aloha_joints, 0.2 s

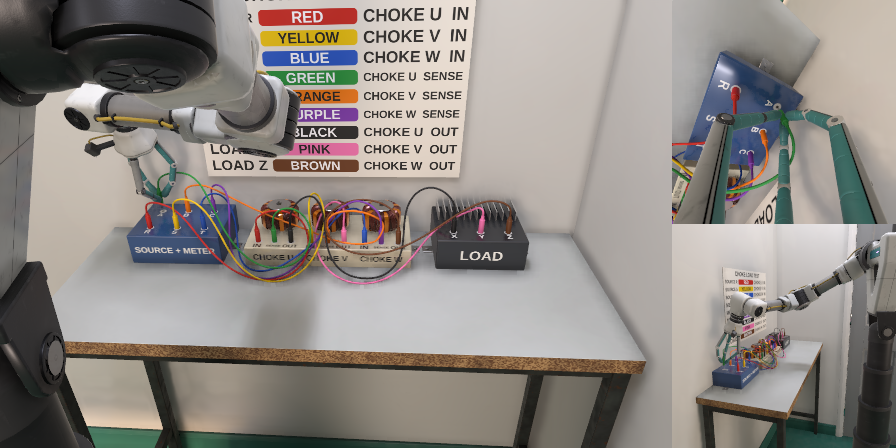R joints 58 16 -75 81 39 -83 75, 697 -24 113, 35 -5 -94, 92 -20 35, 6, tips 0 -11 199, 7 5 199, -7 4 199. Torso joints 541. Base. Camera -383 -293 616, 86 -10 -50, -14 -99 -3
[1.006, 0.273, -1.315, 1.416, 0.679, -1.448, 1.306, 0.03, 0.000, -0.011, 0.199, 0.007, 0.005, 0.199, -0.007, 0.004, 0.199, 0.541, 0.000, 0.000, 0.000]

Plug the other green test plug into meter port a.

[1.002, 0.267, -1.317, 1.398, 0.681, -1.439, 1.298, 0.06, 0.000, 0.005, 0.193, -0.013, -0.008, 0.189, 0.013, -0.008, 0.189, 0.541, 0.000, 0.000, 0.000]
